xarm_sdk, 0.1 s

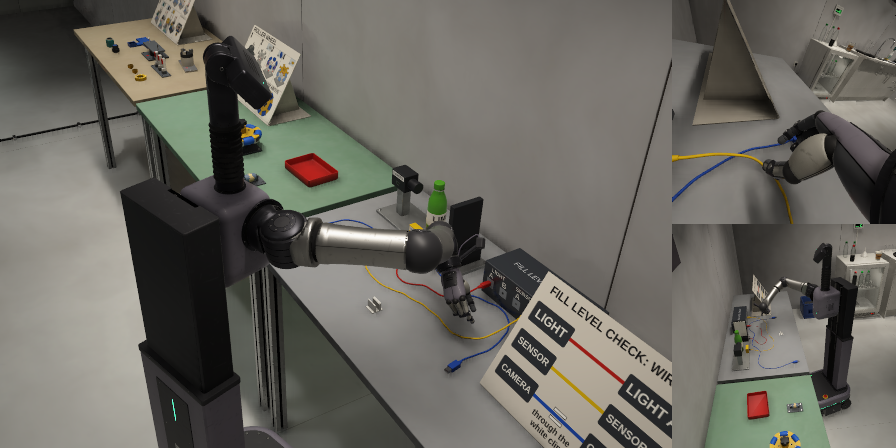R 420 -418 85, 27 -44 -86, -86 -50 -1, 17, tips 13 19 104, 13 60 105, 6 37 62, -9 33 55. Base. Camera -745 -1107 1176, 60 59 -54, 70 -71 1
arm.set_servo_cartesian([419.9, -417.5, 84.7, -179.3, -31.1, -60.2])
arm.set_gripper_position(178)
arm.move_thumb(12.9, 18.8, 104.1)
arm.move_index(13.0, 59.8, 105.3)
arm.move_middle(5.5, 36.7, 62.1)
arm.move_ring(-8.6, 33.5, 55.3)
base.move(0.0, 0.0, 0.0)

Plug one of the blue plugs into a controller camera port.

arm.set_servo_cartesian([397.2, -398.5, 82.2, -179.8, -25.6, -78.5])
arm.move_thumb(13.1, 19.5, 104.9)
arm.move_index(13.0, 59.7, 105.3)
arm.move_middle(5.5, 36.8, 62.3)
arm.move_ring(-8.6, 33.5, 54.7)
base.move(0.0, 0.1, 0.0)
